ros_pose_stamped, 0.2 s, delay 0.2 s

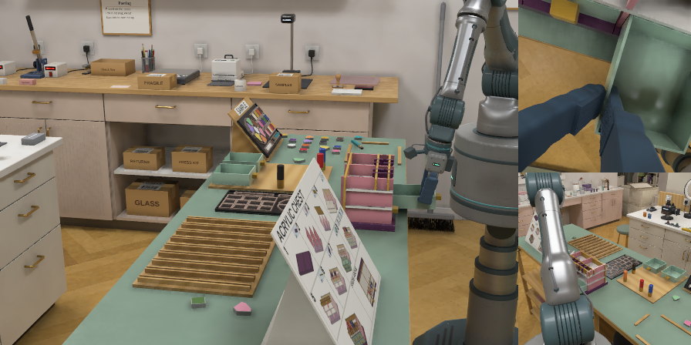R 214 500 903, 17 1 -99, 13 -99 1, 2. Base. Camera 72 2250 1522, 31 -90 -30, -95 -33 -1
pose: {position: {x: 0.2141, y: 0.5004, z: 0.9025}, orientation: {x: -0.994, y: -0.065, z: -0.083, w: 0.001}}
gripper: {position: 0.0019}
base: {forward: 0.0000, left: 0.0000, turn_left: 0.000}

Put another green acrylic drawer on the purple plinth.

pose: {position: {x: 0.2202, y: 0.5006, z: 0.9011}, orientation: {x: -0.995, y: -0.065, z: -0.079, w: -0.001}}
gripper: {position: 0.0000}
base: {forward: -0.0001, left: -0.0001, turn_left: 0.000}
